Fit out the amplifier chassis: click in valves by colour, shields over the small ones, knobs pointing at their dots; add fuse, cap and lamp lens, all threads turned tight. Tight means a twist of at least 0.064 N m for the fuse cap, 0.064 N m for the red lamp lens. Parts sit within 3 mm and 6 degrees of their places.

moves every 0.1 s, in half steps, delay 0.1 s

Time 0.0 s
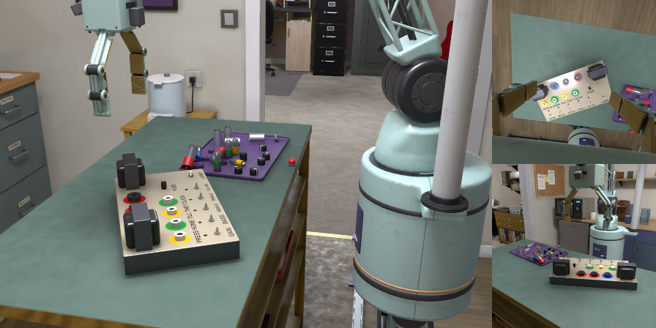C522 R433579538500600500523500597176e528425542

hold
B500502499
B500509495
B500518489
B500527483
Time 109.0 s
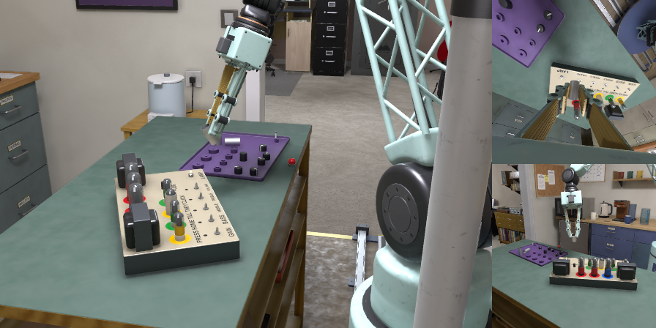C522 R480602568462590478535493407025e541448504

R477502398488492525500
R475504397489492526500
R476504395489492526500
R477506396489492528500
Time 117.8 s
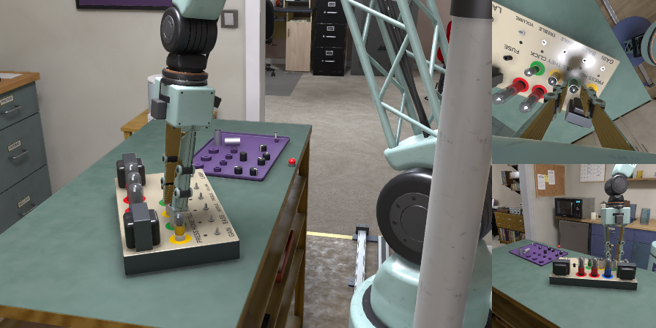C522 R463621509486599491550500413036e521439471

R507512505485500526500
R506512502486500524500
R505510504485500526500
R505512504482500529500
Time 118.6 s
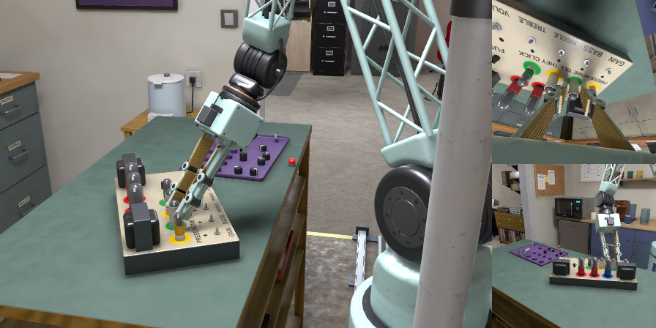C522 R466627510448580470549500413036e529447497

R503508503489500521500
hold
hold
R500500500498500499464
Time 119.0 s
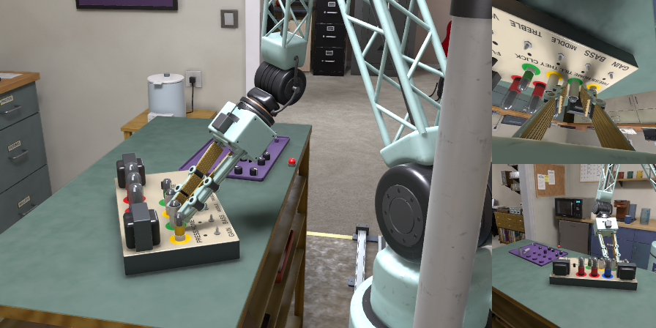C522 R466628511438570465549500413036e531455511

hold
hold
hold
hold
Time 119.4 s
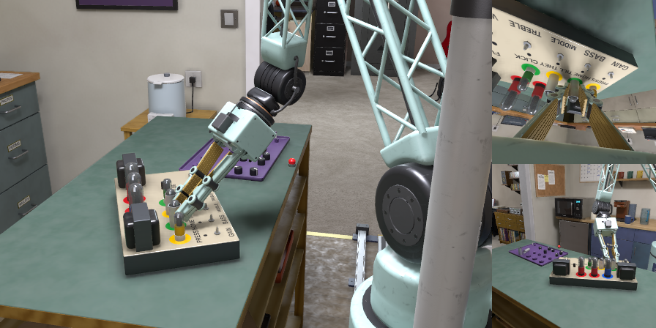C522 R466628511438570465549500413026e531455512

hold
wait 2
R500486500
R500468500
R500446500
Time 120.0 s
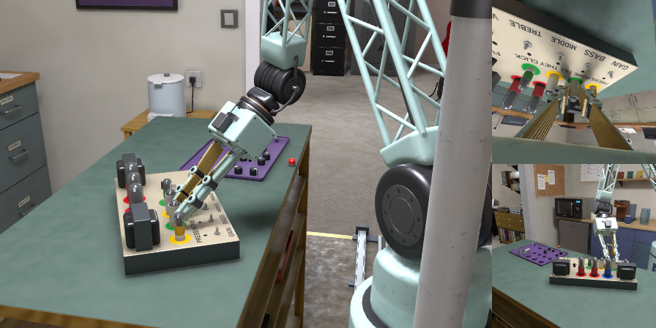C522 R466627511438570464549499413025e532454511

R500430500502498501500
R501414498503498499500
R498410499503498497500
R490424494511492494500
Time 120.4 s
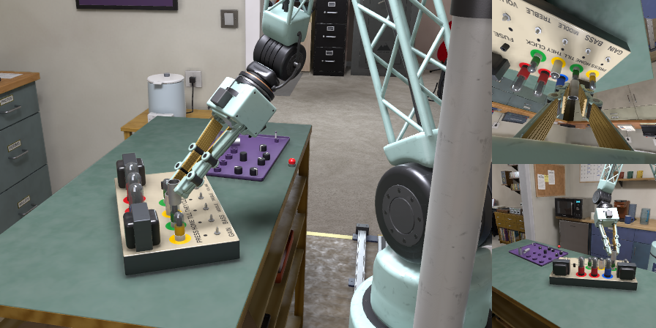C522 R466612511439572466550501413025e538444495

R476444490519486490500
R462466482523484486500
R451478476526486485500
R448488475528486485500
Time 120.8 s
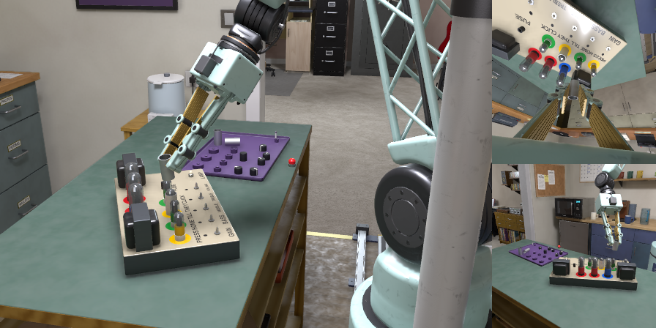C522 R463600510447579469556506417025e540435474

R448492475527486487500
R448496475526486489500
R448500475524486488500
R448502475525488486500
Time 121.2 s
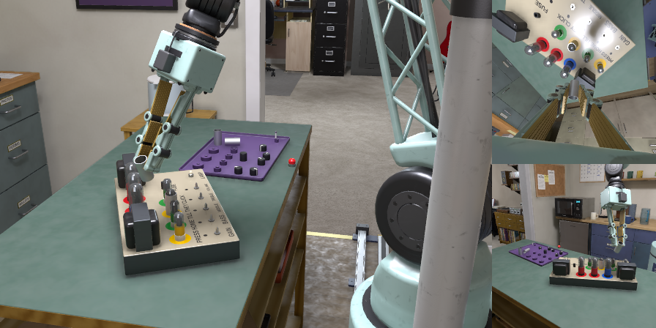C522 R451597504461590481566513426025e536433461

R448506475525486486500
R450508473524486488500
R453510477523488490500
R455512478522488489500
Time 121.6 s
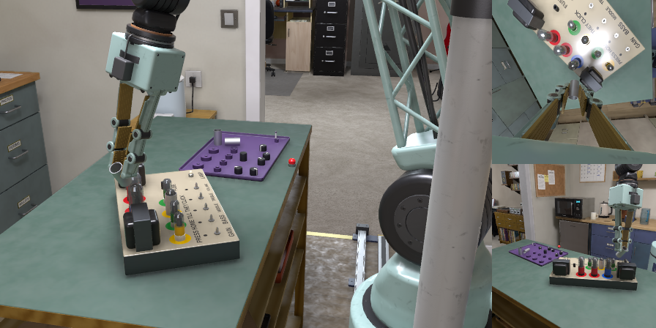C522 R439599498475597497577518438025e529433454

R455514478522486487500
R457518478522486487500
R457520478522488489500
R456526480524486488500
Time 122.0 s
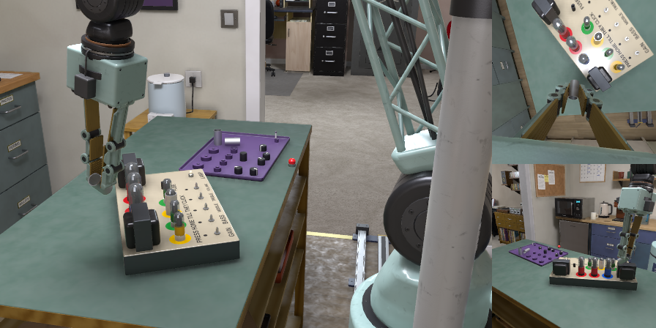C522 R429602493484598512584520450025e518435449

R454532479527486487500
R454540479529486486500
R461548480530484484500
R464554483530482484500
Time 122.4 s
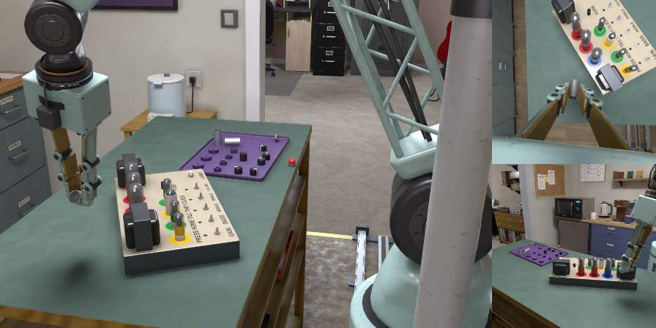C522 R419609489493595529591518463025e502441444

R473560487531482482500
R480564490531484482500
R487566495530484484500
R493566497530482484500
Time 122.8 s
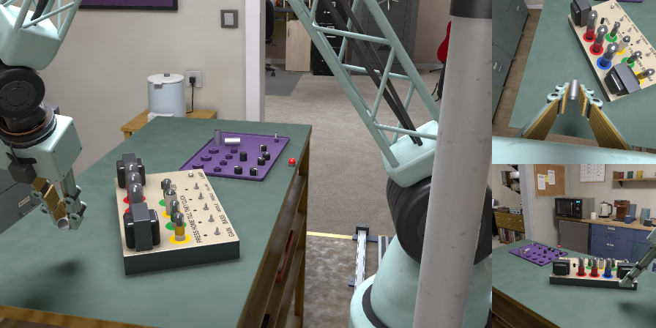C522 R412621486501587549597511478025e480452436

R496562498528482485500
R500556500525486486500
R504546502520490489500
R504536502512494492500
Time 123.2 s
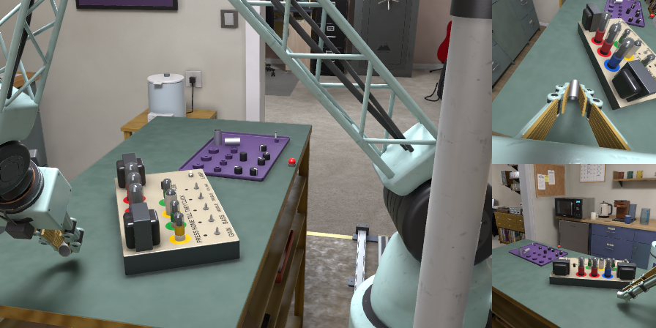C522 R411633485503576565599504491025e461466428

R504528500
R502522501
hold
R500502500
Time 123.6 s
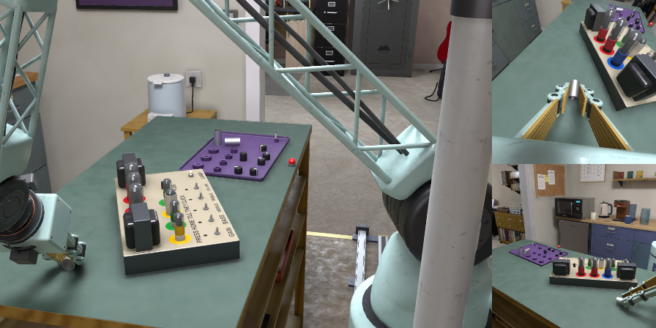C522 R411642485504571571600500494025e454473426

hold
hold
R500500500
hold
hold
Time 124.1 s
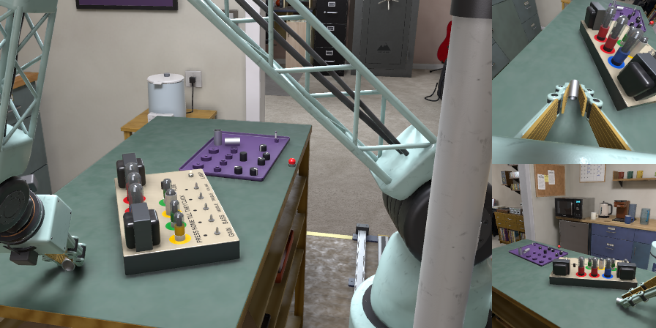C522 R411642485504571570600500494025e454473426

hold
R500500500500500500511
hold
hold
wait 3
